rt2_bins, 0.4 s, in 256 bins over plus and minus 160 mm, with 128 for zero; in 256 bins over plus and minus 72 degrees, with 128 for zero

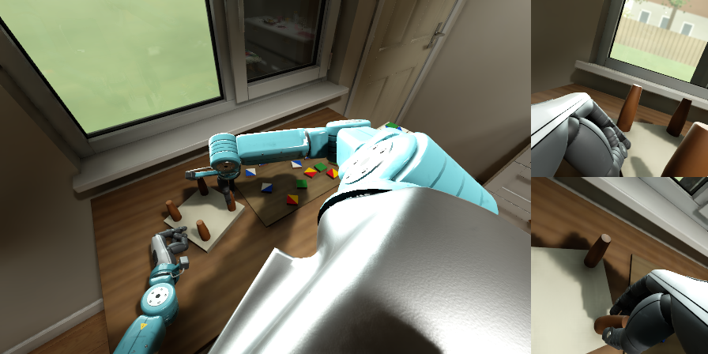R 419 -349 862, -18 22 -96, 62 -73 -28, 18, tips 16 31 124, 21 63 125, 4 66 126. L 485 -205 811, 17 -87 -46, -98 -11 -16, 0, tips 21 -44 80, 17 -49 125, 6 -43 74. Base. Head -57 47. Camera 103 -67 1385, 37 -58 -73, -84 -54 0

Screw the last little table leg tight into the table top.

0 128 127 128 128 128 96 195 128 116 131 128 136 130 128 136 130 128 128 128 128 128 128 255 128 128 128 128 128 128 128 128 128 128 128 128 128 128
